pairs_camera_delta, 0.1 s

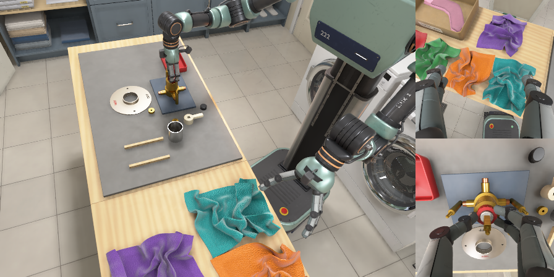R -152 -263 1247, -8 63 78, 36 74 -56, 25, tips 0 -20 145, 12 23 146, -12 23 146. L 192 171 734, -51 77 38, -62 -64 46, 126, tips 0 75 145, 12 -74 147, -12 -74 147. Base. Camera 933, 7 -62 -78

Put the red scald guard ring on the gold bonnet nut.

R: position x=+1 y=+0 z=+2 rotation rx=+0.4 ry=+0.4 rz=+0.3 grip=-14 thumb thumb_x=+0 thumb_y=+4 thumb_z=-1 index index_x=+0 index_y=-4 index_z=-1 middle middle_x=+0 middle_y=-4 middle_z=-1 | L: position x=+0 y=+0 z=+0 | base forward=+0 left=+0 turn_left=+0.0
